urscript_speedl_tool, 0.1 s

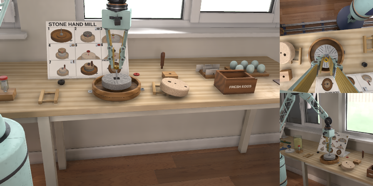R -88 440 1223, 0 100 0, -100 0 5, 21. Base. Camera 586, 2 43 90, 100 -4 0

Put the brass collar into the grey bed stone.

speedl(in_tool([0.000, 0.000, 0.023, 0.00, 0.00, 0.00]), a=5)
rq_move(255)
set_base([0.000, 0.000, 0.00])
